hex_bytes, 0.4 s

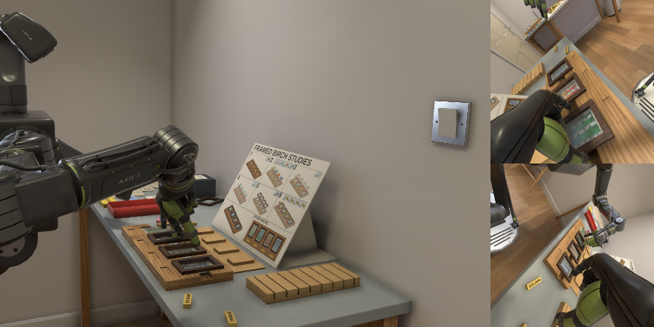R -109 296 940, 36 91 22, -50 0 86, 47, tips 15 4 125, 15 90 126, 6 43 74, -10 41 66, -21 39 60. L -200 409 1330, 1 100 1, -43 -1 90, 60, tips 15 4 125, 15 -98 125, 6 -44 74, -10 -40 66, -21 -39 59. Base. Camera 461, 0 16 99, 100 -3 0

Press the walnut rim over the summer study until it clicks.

8008008008008008008278008008008008008008008008008008008008008008007FB7FE7D381881C80161D800800800800800800800800800800800800800800800800800800
